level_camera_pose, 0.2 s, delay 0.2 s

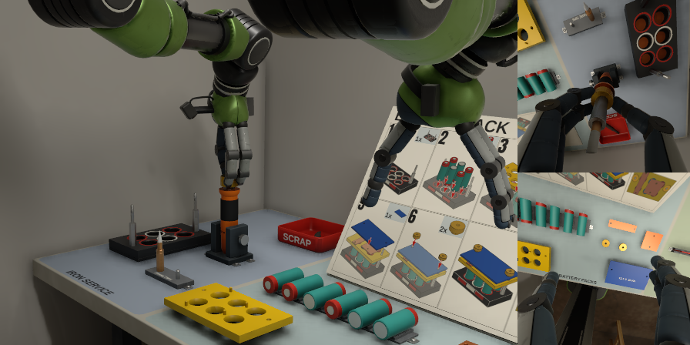R 195 177 725, 2 100 4, 87 0 -50, 126, tips 0 -75 146, 12 74 147, -12 74 147. L -45 234 1133, 3 100 -7, -35 8 93, 18, tips 0 18 143, 12 -20 146, -12 -15 145. Base. Camera 1178, 0 20 98, 100 -1 0
R549544431502600504587500450126t500500500i500500500m500500500 L489558533503600493465508593018t500500500i500500500m500500500 B500500500

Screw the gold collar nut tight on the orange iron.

R548544431502600504587500450126 L488558533501600492491508599003t500471485i500528487m500520490
